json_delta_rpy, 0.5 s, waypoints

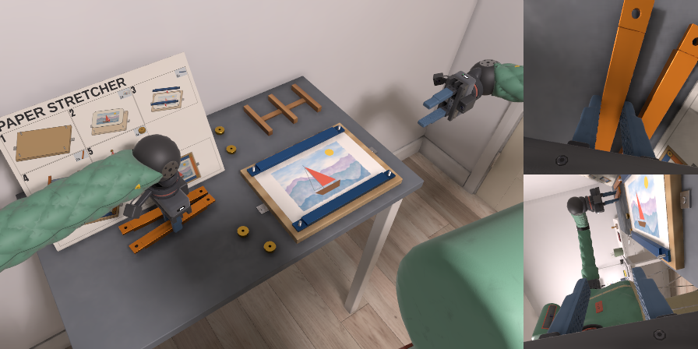R 591 -476 939, -11 99 -9, 1 -9 -100, 50. L 651 157 826, 0 0 -100, 97 24 0, 23. Base. Camera 70 242 1640, 57 -30 -76, -46 -89 1

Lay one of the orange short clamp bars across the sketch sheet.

{"right": {"position": {"x": -0.2, "y": -0.7, "z": -0.2}}, "left": {"position": {"x": -12.4, "y": -94.6, "z": 43.5}, "rotation": {"roll": 0.2, "pitch": 0.0, "yaw": 33.4}, "grip": 0.00}}
